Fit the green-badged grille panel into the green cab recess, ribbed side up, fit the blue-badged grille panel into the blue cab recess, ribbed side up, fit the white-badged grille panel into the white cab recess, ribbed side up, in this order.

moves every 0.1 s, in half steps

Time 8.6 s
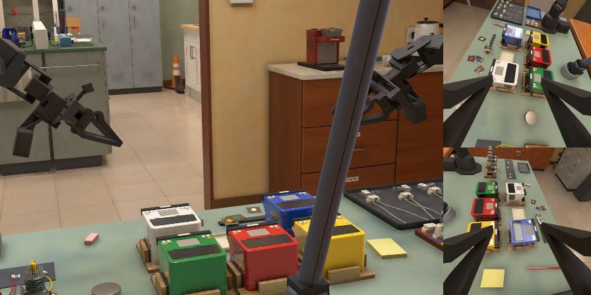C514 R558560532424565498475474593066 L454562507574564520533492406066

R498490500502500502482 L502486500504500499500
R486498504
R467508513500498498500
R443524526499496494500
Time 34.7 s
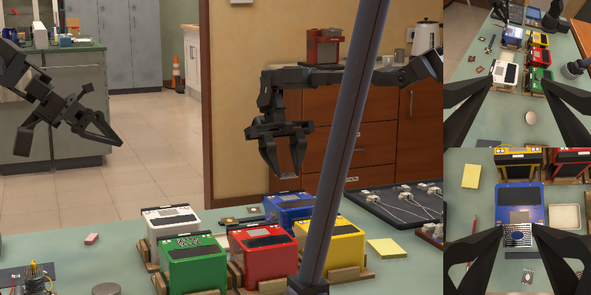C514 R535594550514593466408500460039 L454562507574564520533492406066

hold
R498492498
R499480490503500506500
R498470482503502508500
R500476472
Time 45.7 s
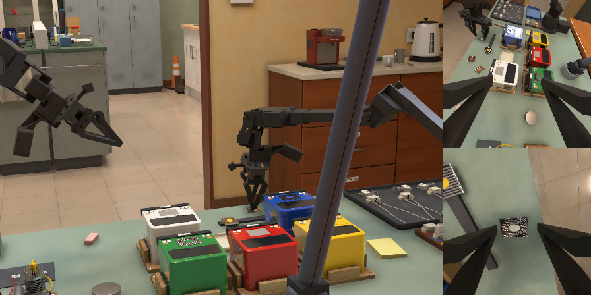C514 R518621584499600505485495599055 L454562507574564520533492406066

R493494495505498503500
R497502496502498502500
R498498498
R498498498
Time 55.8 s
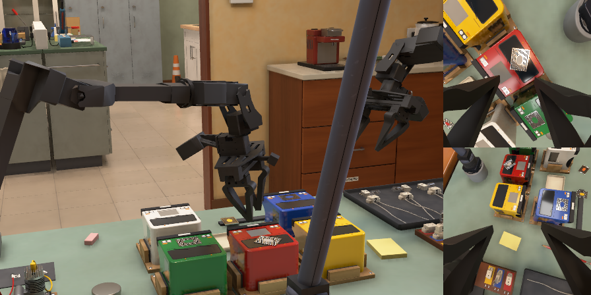C514 R570574529460586469440500580066 L514592491515599499459505409045

L552504479495512495500
L555516476493514495500
L540526484493512495500
L521528491494508497500
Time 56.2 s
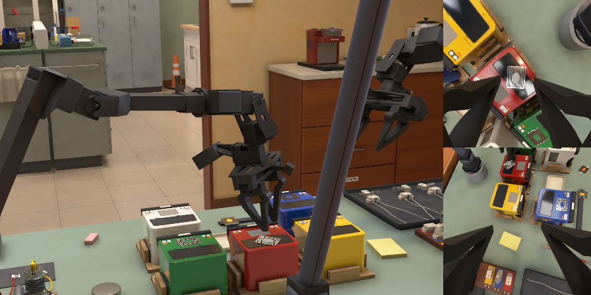C514 R570574529460586469440500580066 L520596487516599493453502412045

L510520499
L506508501500502498500
L502502502
hold
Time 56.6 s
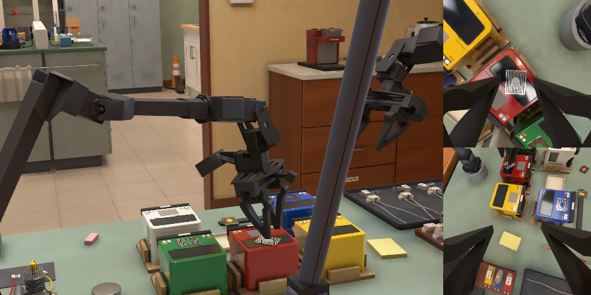C514 R570574529460586469440500580066 L521599487516598492452501412045

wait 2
L500500502
L501506504
L501514504
L501518506501500496500
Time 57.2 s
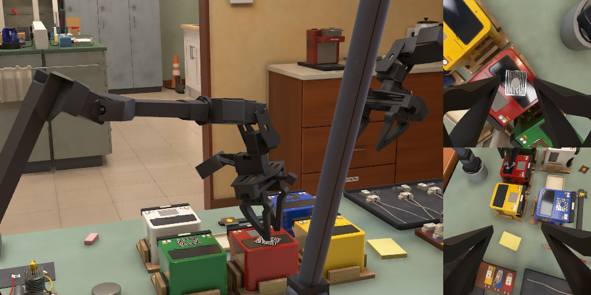C514 R570574529460586469440500580066 L521600487516598492452501412045

L501516506
L503512504
hold
hold
hold
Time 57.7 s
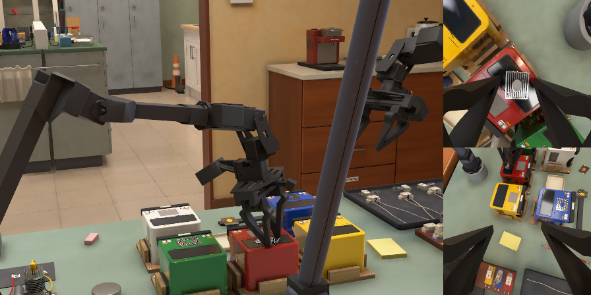C514 R570574529460586469440500580066 L521602488517598492452501412045

L502502502502500498485
hold
hold
L501502504
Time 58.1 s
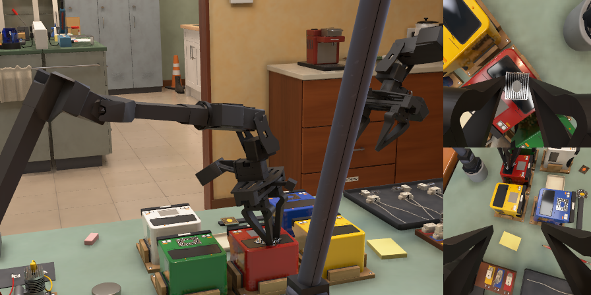C514 R570574529460586469440500580066 L522602488517598492452502412032

L501502504500500500497
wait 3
L493456511505496495500
L485418520509492491500
L455406540509480491500
L430404560509470491500
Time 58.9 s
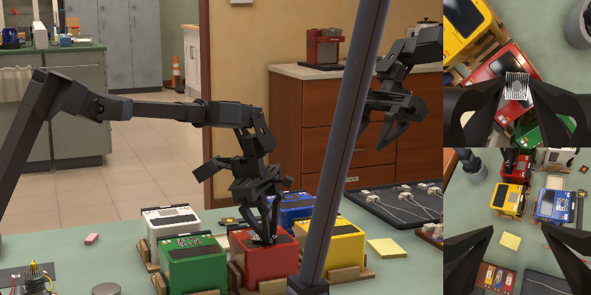C514 R570574529460586469440500580066 L520601488517598492454501411031

L407418571507462491500
L396440577505458493500
L390450582505456495500
L391454586507456493500
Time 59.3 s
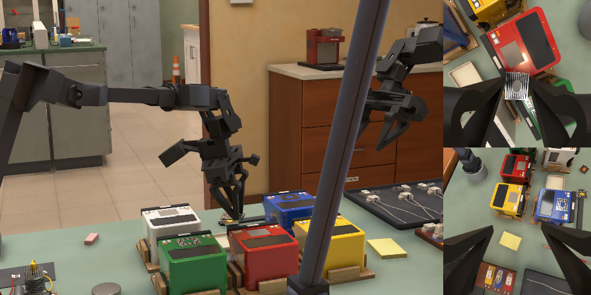C514 R570574529460586469440500580066 L505595500519598497474502403031

L388454584507456493500
L384456585507456495500
L386462584507456495500
L388470584506458497500
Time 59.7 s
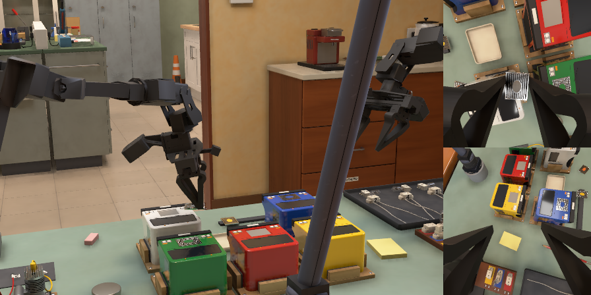C514 R570574529460586469440500580066 L488594513519598501497502400031

L398474579504460497500
L409478571504464497500
L429480558504472497500
L448484546502480500500
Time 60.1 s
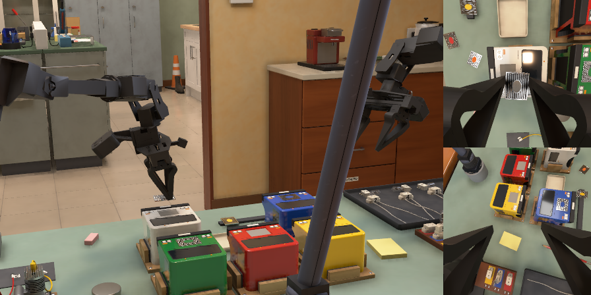C514 R570574529460586469440500580066 L474593522519598505515502401031

L466486531502486500500
L480486519
hold
L495486509
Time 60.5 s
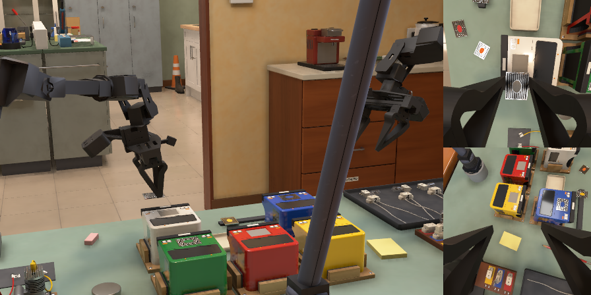C514 R570574529460586469440500580066 L469593526518598506523501403031

hold
hold
L511490509
L523494509506500497500
L535500507
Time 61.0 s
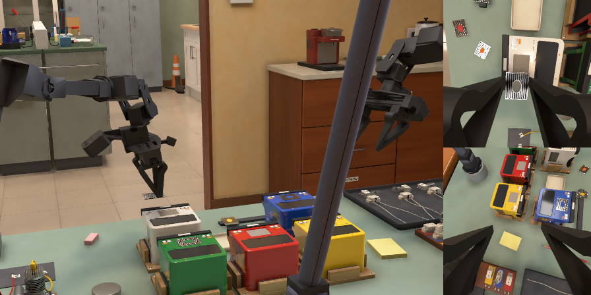C514 R570574529460586469440500580066 L469593527518598506523501403031

L543506506505500495500
L541516504503498495500
L533522502501498496500
L524520501
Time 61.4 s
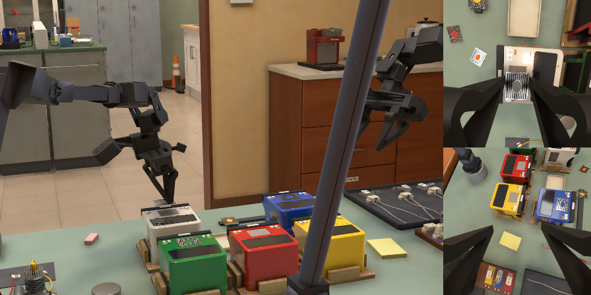C514 R570574529460586469440500580066 L474596527519598506523501403031

L514514500502500498500
L508510499
hold
hold
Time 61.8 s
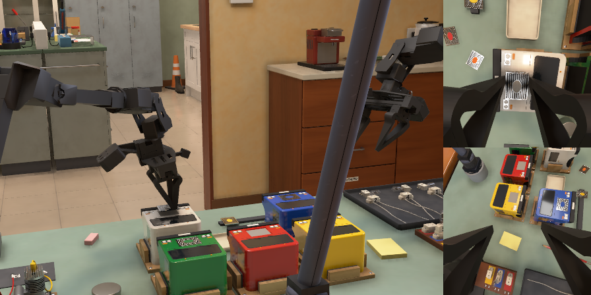C514 R570574529460586469440500580066 L475599527519598506524501403031

hold
hold
L502502502502502500500
L500506502504502499500
L501510504
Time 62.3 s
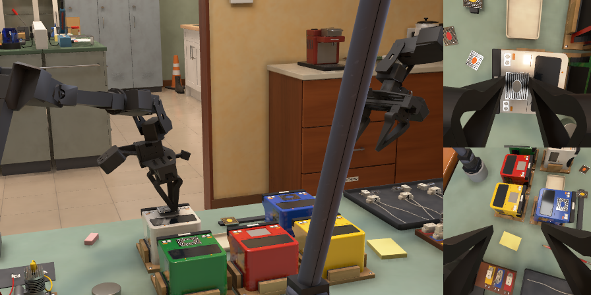C514 R570574529460586469440500580066 L476600527519598506523501403031

L501508504
L503506504
L502504502
L502502502
hold
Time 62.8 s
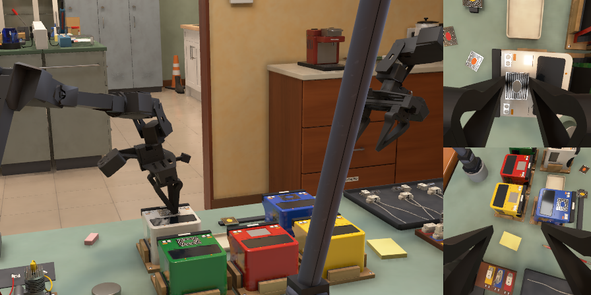C514 R570574529460586469440500580066 L476602527520598507523502403031

hold
L502498502502500500509
L503494504
L503492504
L503488504502500500500
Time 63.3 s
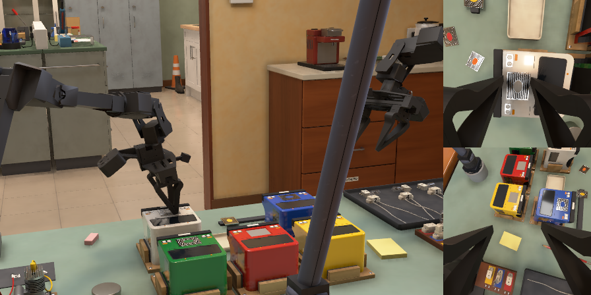C514 R570574529460586469440500580066 L476602527520598507523503403037

L503468506506500499500
L501446508510500497500
L501438508
L503436508
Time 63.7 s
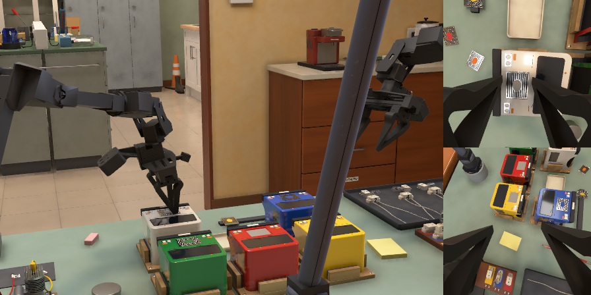C514 R570574529460586469440500580066 L475601527519598507523502403040

hold
L503442508511498494500
hold
hold
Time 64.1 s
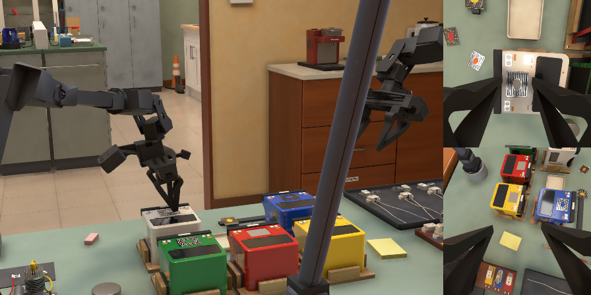C514 R570574529460586469440500580066 L476600527519598507523502403040

L494452501511500494466
L487458496509500495500
hold
L492466497
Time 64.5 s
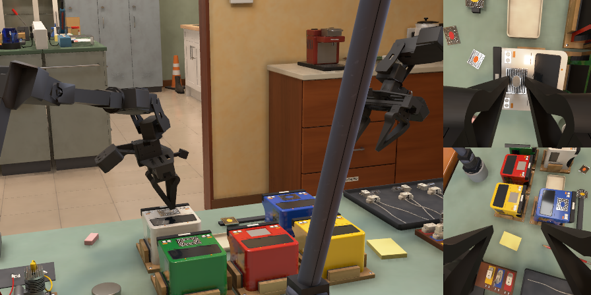C514 R570574529460586469440500580066 L474600526519598507523502403018

L496484501506500497500
L500502502502500498500
L500508502
L500508502
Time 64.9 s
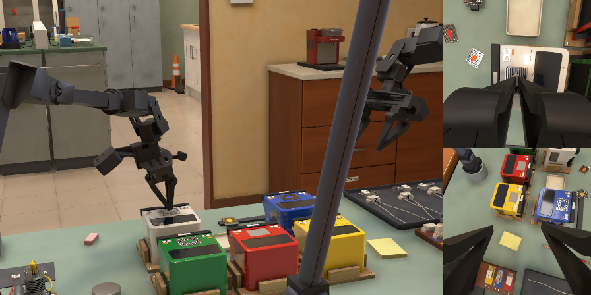C514 R570574529460586469440500580066 L474601526519598507523502403003

L498494502504500497500
L494472501508500497500
L490468499510500497500
L488468498
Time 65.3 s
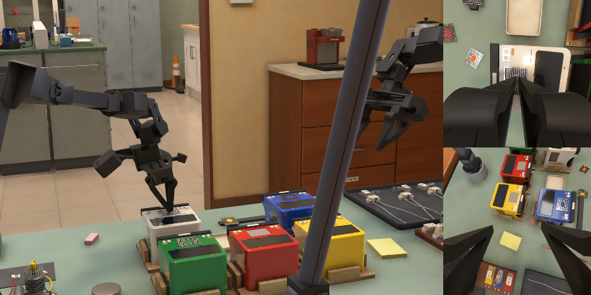C514 R570574529460586469440500580066 L474602526520598508523503403003

L492468497508498497500
L497468494
L501468494
L503466494
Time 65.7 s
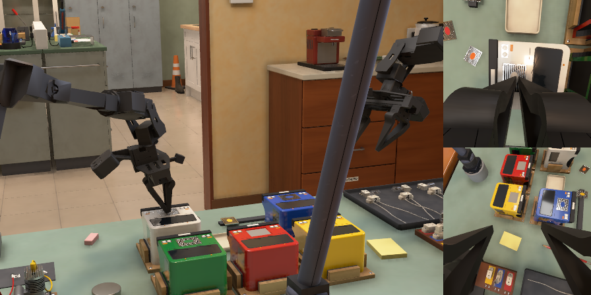C514 R570574529460586469440500580066 L473602525520598508524503403003

L504456497
L501442504510502499500
L493430507
L484420512
